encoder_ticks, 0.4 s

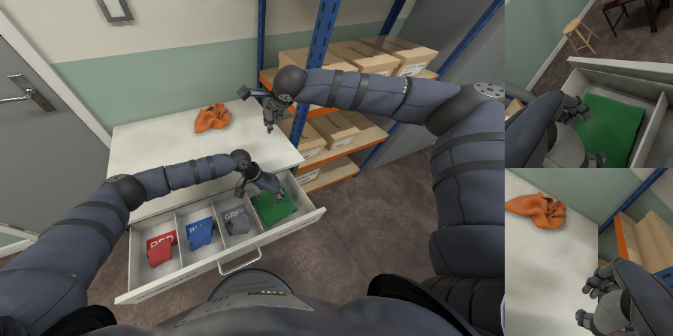R joints 97 35 -94 101 -119 75 -109, 598 -105 982, 0 0 -100, 100 1 0, 24, tips 15 27 124, 21 66 125, 4 67 125, -13 67 121, -28 68 110. L joints 61 14 -86 84 87 -54 -43, 433 -94 757, 0 0 -100, 25 97 0, 54, tips 15 -12 124, 21 -81 126, 4 -82 126, -13 -82 121, -27 -84 109. Torso joints 652. Base. Head -5 52. Camera 125 -7 1356, 61 -5 -79, -9 -100 0
3146,2444,978,3200,691,2897,807,24,15,27,124,21,66,125,4,67,125,-13,67,121,-28,68,110,2742,2210,1066,3007,3034,1432,1563,54,15,-12,124,21,-81,126,4,-82,126,-13,-82,121,-27,-84,109,652,0,0,2048,1991,2639

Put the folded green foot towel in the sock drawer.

3148,2444,980,3200,693,2898,806,24,15,27,124,21,66,125,4,66,125,-13,67,121,-28,68,109,2755,2187,1065,2955,3134,1353,1361,55,15,-12,125,21,-81,125,4,-82,125,-13,-82,121,-27,-84,109,650,0,0,2048,1992,2639
